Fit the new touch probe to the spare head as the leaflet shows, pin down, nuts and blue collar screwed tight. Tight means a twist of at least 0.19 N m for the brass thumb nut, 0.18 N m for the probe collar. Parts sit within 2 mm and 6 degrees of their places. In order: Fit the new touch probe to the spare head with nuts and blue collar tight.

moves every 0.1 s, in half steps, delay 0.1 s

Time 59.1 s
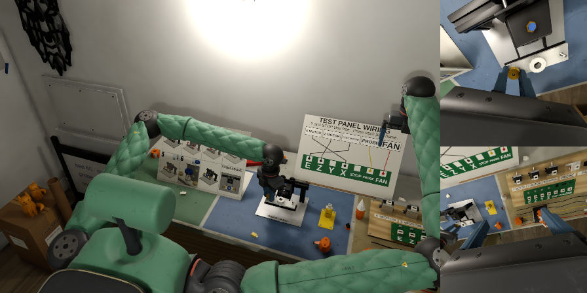C536 R643681482500600500592500460110e618681371 L536748496500600500534500406023e417681537

L499496498500610500500
L499496498500610500500e513540506
L499496498498610501500
L499496496498608501500e512534504
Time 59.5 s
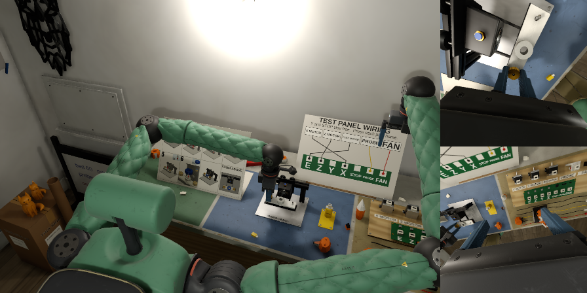C536 R643681482500600500592500460110e618681371 L536748496500600500463500407023e417687538

L499496496500608500500
L499496496500610500500
L499496496498610501500e511532502
L499496496498612501500
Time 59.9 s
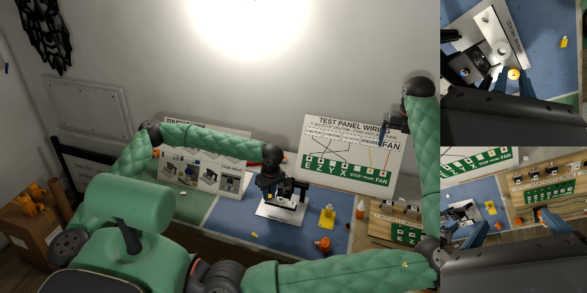C536 R643681482500600500592500460110e618681371 L537748496500600501407500463023e418693539

L499496496500612500500
L497496497500612500500e511532502
L497496497498610501500
L497496497498608501500e513526499
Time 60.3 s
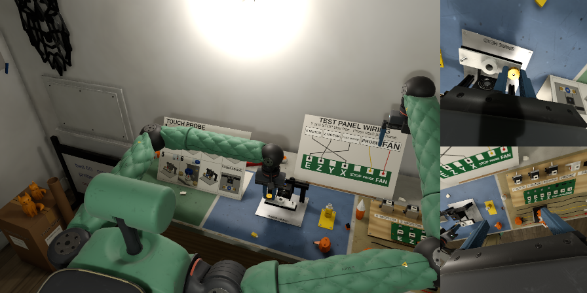C536 R643681482500600500592500460110e618681370 L537748496500600500415500552023e418699540

L497496497500610500500
L497496497500612500500e512520498
L497496497500602500510
L497496497500566500500
